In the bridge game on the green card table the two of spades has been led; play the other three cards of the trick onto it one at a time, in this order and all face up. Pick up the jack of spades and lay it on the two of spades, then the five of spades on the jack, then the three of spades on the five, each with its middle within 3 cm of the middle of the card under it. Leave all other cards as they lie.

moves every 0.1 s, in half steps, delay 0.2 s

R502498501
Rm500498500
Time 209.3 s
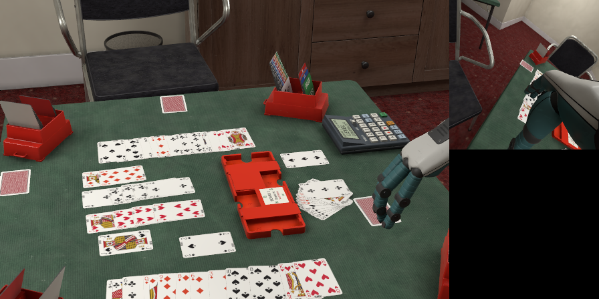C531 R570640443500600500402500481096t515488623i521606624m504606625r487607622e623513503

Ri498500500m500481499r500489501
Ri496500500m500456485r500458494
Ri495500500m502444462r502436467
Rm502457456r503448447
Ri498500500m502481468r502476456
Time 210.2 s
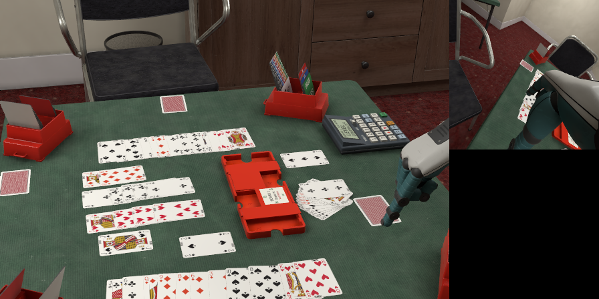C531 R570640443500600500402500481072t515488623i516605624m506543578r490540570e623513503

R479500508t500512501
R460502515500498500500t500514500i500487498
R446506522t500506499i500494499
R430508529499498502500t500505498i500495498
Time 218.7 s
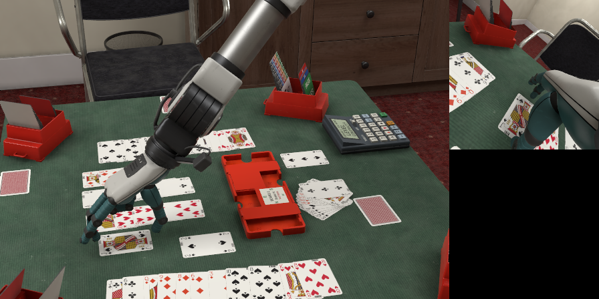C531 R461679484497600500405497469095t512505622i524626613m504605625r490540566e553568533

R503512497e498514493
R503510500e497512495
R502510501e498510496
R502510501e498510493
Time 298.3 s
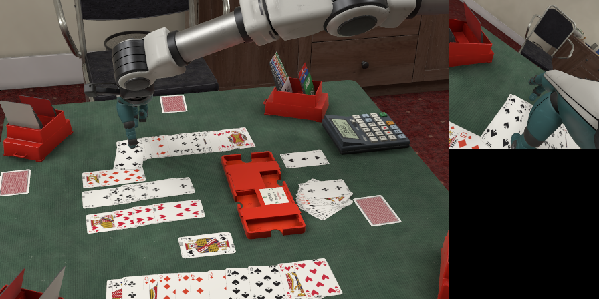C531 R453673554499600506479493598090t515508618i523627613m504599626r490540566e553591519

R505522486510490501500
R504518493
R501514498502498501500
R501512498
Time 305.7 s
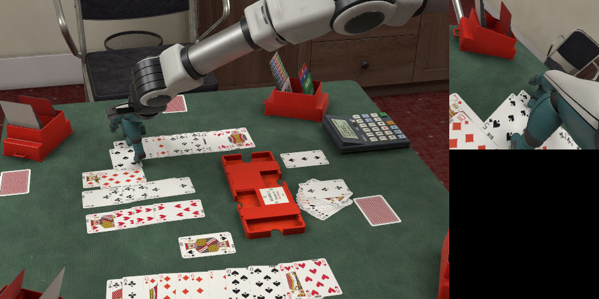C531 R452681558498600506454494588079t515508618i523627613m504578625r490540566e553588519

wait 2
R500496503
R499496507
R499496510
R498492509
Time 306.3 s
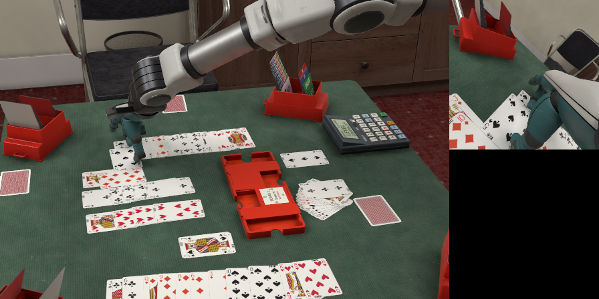C531 R452681559498600506454494588079t515508618i523627613m504577624r490540566e553588520

R499482507
R500468503
R503454497
R504448493500498500500
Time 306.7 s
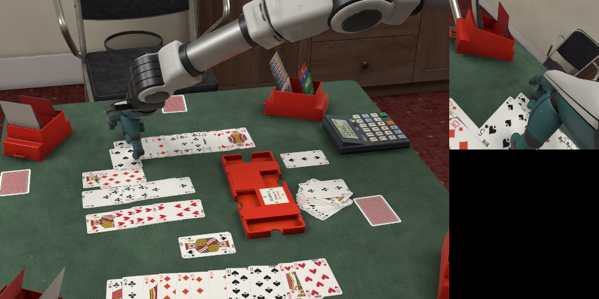C531 R451679560498600506454494588079t515508618i523627613m504577624r490540566e553586520

R510464495498486499500
R514484496498474496500
R517496496497468495500
R515496495497466495500
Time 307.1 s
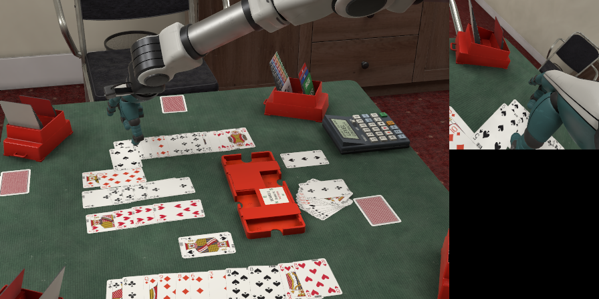C531 R452672559499600505446495584079t515508618i523627613m504577624r490540566e555577520

R515496498498466496500
R514498496498466496500
R515498495497466495500
R515498495497468495500
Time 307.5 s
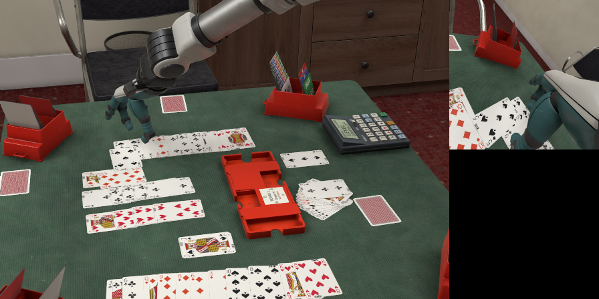C531 R455672559501600504429498570079t515508618i523627613m504577624r490540566e556569523

R515496498497466495500
R514496496497466495500
R515496498497468495500
R515498495495468496500
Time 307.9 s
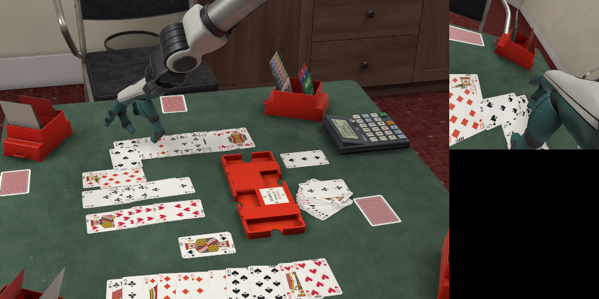C531 R458672558505600502413503548079t515508618i523627613m504577624r490540566e556561532

R515498495495466496500
R515498495497466495500
R514496496497466495500
R514496496497468495500
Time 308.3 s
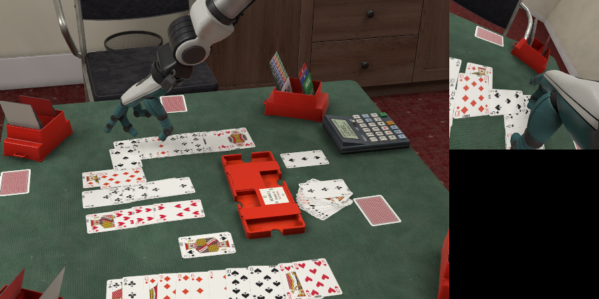C531 R461673557508600502404507526079t515508618i523627613m504577624r490540566e556555545

R515498498497468495500
R517498493497466495500
R517498496495466496500
R515496495495466496500
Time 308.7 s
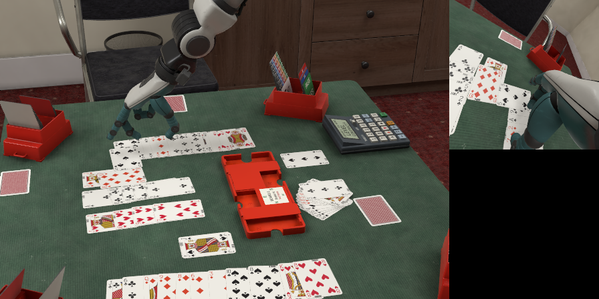C531 R464673556511599503401511502079t515508618i523627613m504577624r490540566e556553560

R514498496497466495500
R514498496497470495500
R510496498497480497500
hold
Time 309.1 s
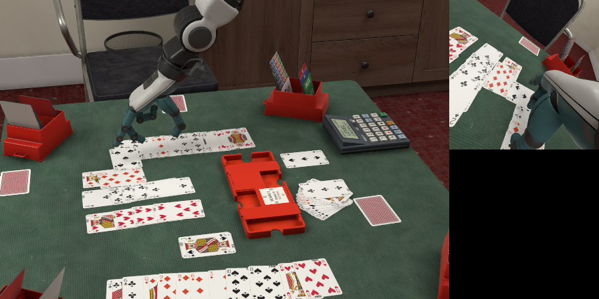C531 R466673555514599504403514481079t515508618i523627613m504577624r490540566e557555576

hold
hold
Ri501502498m500514501
Rm500519502
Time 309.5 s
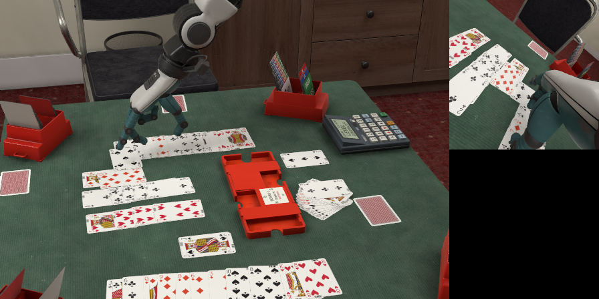C531 R467673555514599504404514475079t515508618i523627613m504577624r490540566e557556578

Rm500519501
Rm500519499
Rm500519497
Rm500519496
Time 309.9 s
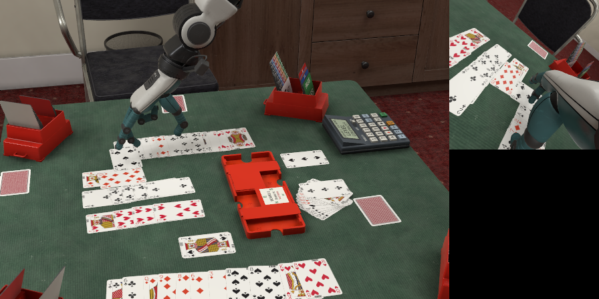C531 R467673555514599503404514475089t515508618i524629611m504596626r490540566e557556578

Rm500519494
Rm500515495
Rm500511497
Rm500507498
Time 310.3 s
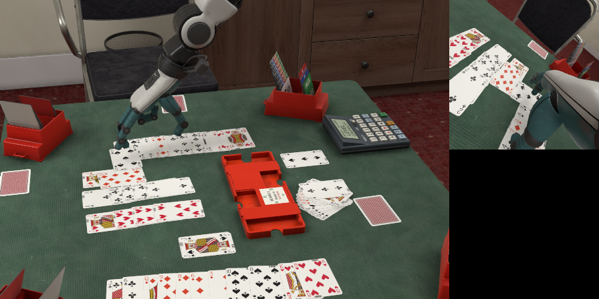C531 R467673555514599503404514475096t515508618i524629611m504620621r490540566e557556578

Rm500506498
Rm500506498
Rm500506498
Rm500505498
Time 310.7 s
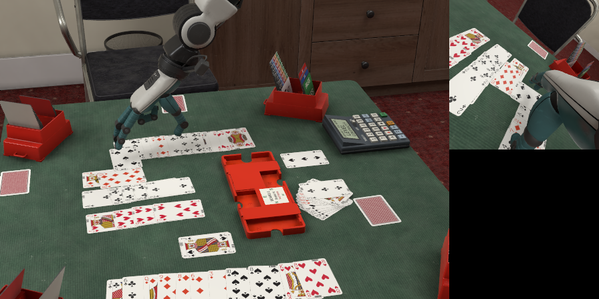C531 R467673555514599503404514475096t515508618i524629611m504630617r490540566e557556578

Rm500504499
Rm500503499
hold
hold
hold
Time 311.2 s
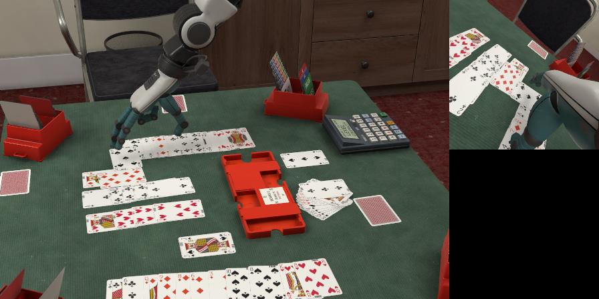C531 R467673555514599503404514475096t515508618i524629611m504638615r490540566e557556578

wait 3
R506504500
R510512498500500503500
R514520496499500504500
R517522496499500504500
R514522499499500504500
R510516498
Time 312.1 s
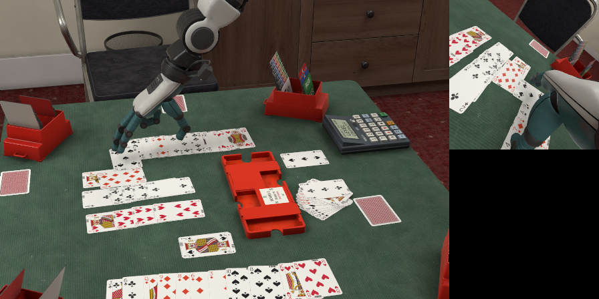C531 R469677555512599503404512475096t515508618i524629611m504638615r490540566e557556578

R507512498
R504510498502500501500
R503508500
R501506498
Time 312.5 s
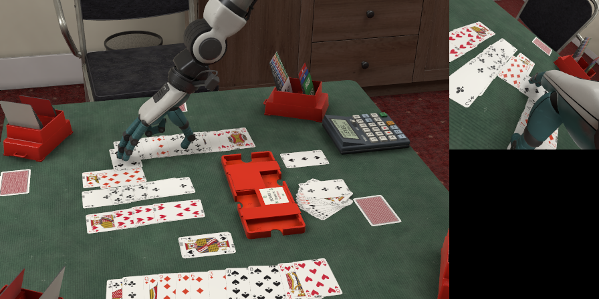C531 R470680555511599502404511475096t515508618i524629611m504638615r490540566e556558577

R500502500
R494500500m500499501
R489500504m499498501
R486500504m499497502
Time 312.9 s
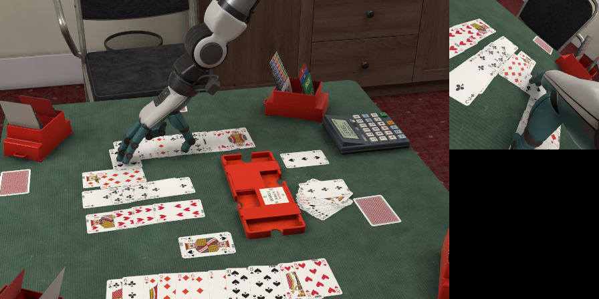C531 R470682555510599503404510475096t515508618i524629611m504639614r490540566e556559577

R483498507m499496502
R479498508
R481498507m498497502
R485500505m498499502
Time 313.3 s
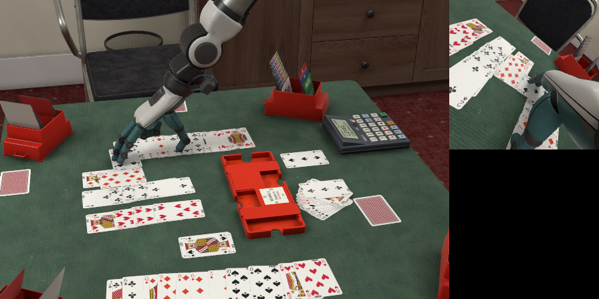C531 R466682556509600503404510475096t515508618i524629611m504637615r490540566e555562578

Rm498501501
R499498502m499502500
R501498498m500501500
Rm502500500
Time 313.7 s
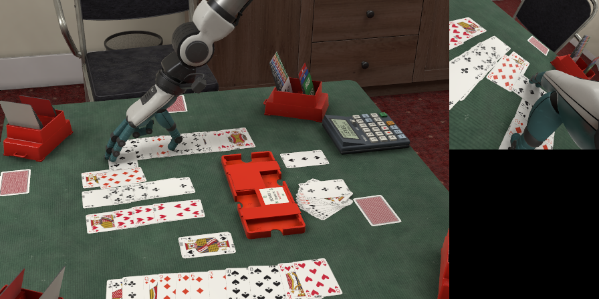C531 R463682557509600503404510475096t515508618i524629611m503638615r490540566e554563579

Rm503498500
R501490498m504500498
R505482497
R520480499m502499499
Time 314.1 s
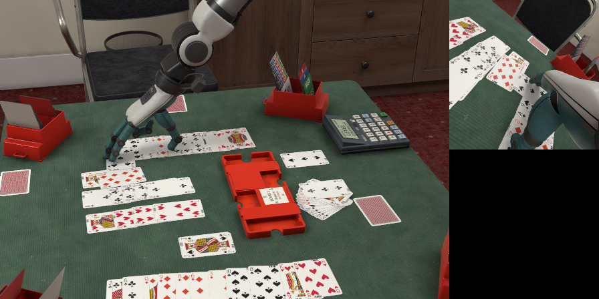C531 R463682557510599503404510475096t515508618i524629611m505639614r490540566e554563579

R537486498m499499501
R545496497m498499502
R544500496m497500502
R530508497
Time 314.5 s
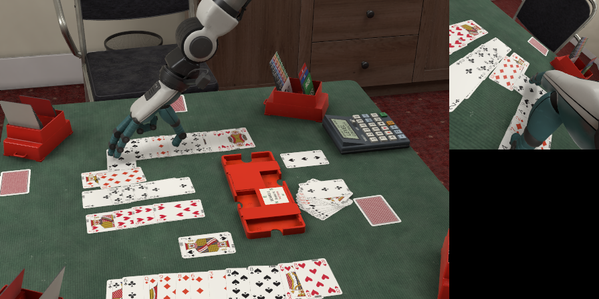C531 R469679557510599503404510475096t515508618i524629611m506639614r490540566e556558578

R514510499
R503510503
R502502510m500499500
R504498514m500497501
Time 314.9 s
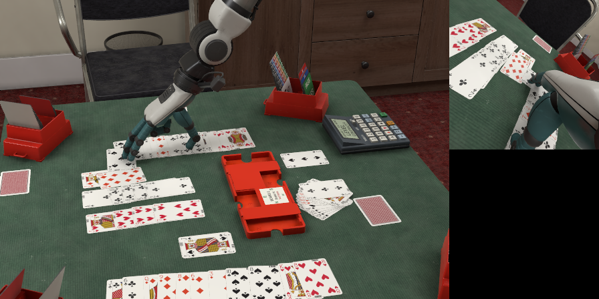C531 R473682557510599503404510475096t515508618i524629611m504640614r490540566e557557578

R504498517
R504498520m499494502
R504498520m499494503
R504498514m499494504
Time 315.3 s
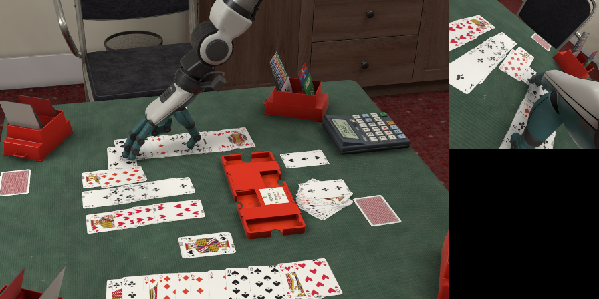C531 R473682559510599503404510475096t515508618i524629611m505639614r490540566e557557581

Rm499497504
Rm499496505
Rm498496505
R503498500m498499502
